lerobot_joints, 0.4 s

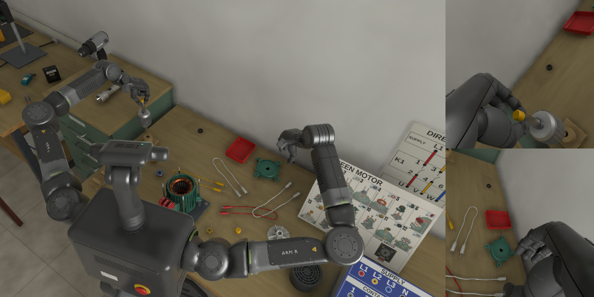R joints 129 70 -101 98 109 -74 -4, 471 -326 351, 0 0 -100, 82 57 0, 44, tips 15 17 124, 21 76 125, 4 76 125, -12 77 121, -28 79 109. L joints 113 50 -106 69 114 -59 -21, 618 318 259, 0 0 -100, -82 58 0, 0, tips 14 -38 123, 16 -59 125, 7 -45 63, -10 -43 56, -22 -42 51. Torso joints 264. Base. Camera -330 -319 1225, 64 18 -75, 32 -94 5
{"right_j1.pos": 129.4, "right_j2.pos": 69.7, "right_j3.pos": -100.7, "right_j4.pos": 98.2, "right_j5.pos": 108.5, "right_j6.pos": -73.9, "right_j7.pos": -4.4, "right_grip.pos": 46, "right_thumb_x.pos": 15.3, "right_thumb_y.pos": 16.7, "right_thumb_z.pos": 124.2, "right_index_x.pos": 20.5, "right_index_y.pos": 76.0, "right_index_z.pos": 125.3, "right_middle_x.pos": 4.2, "right_middle_y.pos": 76.3, "right_middle_z.pos": 124.7, "right_ring_x.pos": -12.4, "right_ring_y.pos": 77.0, "right_ring_z.pos": 121.1, "right_little_x.pos": -28.0, "right_little_y.pos": 78.8, "right_little_z.pos": 109.5, "left_j1.pos": 113.1, "left_j2.pos": 49.9, "left_j3.pos": -105.6, "left_j4.pos": 68.8, "left_j5.pos": 113.7, "left_j6.pos": -58.6, "left_j7.pos": -20.7, "left_grip.pos": 0, "left_thumb_x.pos": 13.9, "left_thumb_y.pos": -37.8, "left_thumb_z.pos": 123.1, "left_index_x.pos": 16.1, "left_index_y.pos": -59.4, "left_index_z.pos": 125.2, "left_middle_x.pos": 6.6, "left_middle_y.pos": -45.1, "left_middle_z.pos": 62.9, "left_ring_x.pos": -10.3, "left_ring_y.pos": -42.9, "left_ring_z.pos": 55.6, "left_little_x.pos": -21.9, "left_little_y.pos": -41.6, "left_little_z.pos": 50.6, "t1.pos": 263.6, "forward.pos": 0.0, "left.pos": 0.0, "turn_left.pos": 0.0}

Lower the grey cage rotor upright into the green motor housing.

{"right_j1.pos": 129.3, "right_j2.pos": 69.8, "right_j3.pos": -100.7, "right_j4.pos": 98.4, "right_j5.pos": 108.5, "right_j6.pos": -73.8, "right_j7.pos": -4.5, "right_grip.pos": 47, "right_thumb_x.pos": 15.4, "right_thumb_y.pos": 16.2, "right_thumb_z.pos": 124.0, "right_index_x.pos": 20.6, "right_index_y.pos": 76.4, "right_index_z.pos": 125.1, "right_middle_x.pos": 3.7, "right_middle_y.pos": 76.8, "right_middle_z.pos": 124.9, "right_ring_x.pos": -12.4, "right_ring_y.pos": 76.4, "right_ring_z.pos": 121.1, "right_little_x.pos": -27.9, "right_little_y.pos": 78.6, "right_little_z.pos": 109.4, "left_j1.pos": 113.9, "left_j2.pos": 49.5, "left_j3.pos": -105.2, "left_j4.pos": 68.0, "left_j5.pos": 113.9, "left_j6.pos": -60.0, "left_j7.pos": -20.7, "left_grip.pos": 0, "left_thumb_x.pos": 21.2, "left_thumb_y.pos": -78.5, "left_thumb_z.pos": 98.3, "left_index_x.pos": 25.8, "left_index_y.pos": -14.4, "left_index_z.pos": 94.2, "left_middle_x.pos": 6.6, "left_middle_y.pos": -45.1, "left_middle_z.pos": 62.7, "left_ring_x.pos": -10.6, "left_ring_y.pos": -43.2, "left_ring_z.pos": 55.3, "left_little_x.pos": -21.5, "left_little_y.pos": -41.5, "left_little_z.pos": 50.5, "t1.pos": 264.0, "forward.pos": 0.0, "left.pos": 0.0, "turn_left.pos": 0.0}
